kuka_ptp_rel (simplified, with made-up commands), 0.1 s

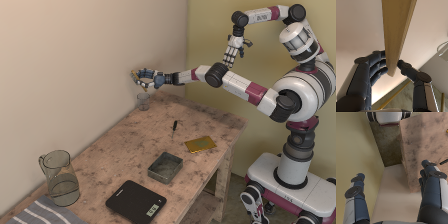R joints 151 7 65 81 -38 -87 -30, 497 8 304, 0 0 -100, 0 100 0, 126, tips 0 -75 145, 23 74 147, 0 74 147, -23 74 147. L joints 117 8 18 52 46 72 -121, 846 430 224, 59 80 12, -72 58 -37, 20, tips 0 20 145, 23 -14 146, 0 -18 147, -23 -16 146. Torso joints 170. Camera -363 1520 1144, 55 -60 -58, -74 -67 0

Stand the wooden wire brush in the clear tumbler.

L: PTP_REL {A1 -0.53, A2 -0.31, A3 -0.22, A4 -0.82, A5 0.08, A6 0.47, A7 -0.43}
L: GRIP(5.3)
